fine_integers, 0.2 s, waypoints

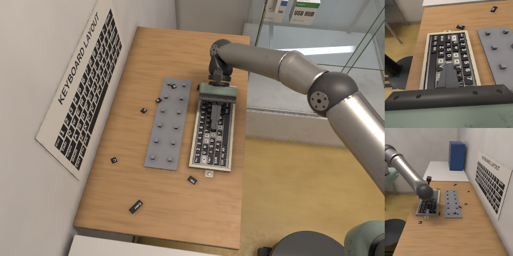R 511 -343 881, 0 83 -56, 100 1 1, 0. Base. Camera 514 108 1652, 7 -49 -87, -99 -13 -1
51066,-34266,88091,-16221,-16428,-8767,0,0,0,0

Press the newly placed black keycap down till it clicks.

51070,-34261,86298,-16297,-16428,-8656,0,-17,1,0
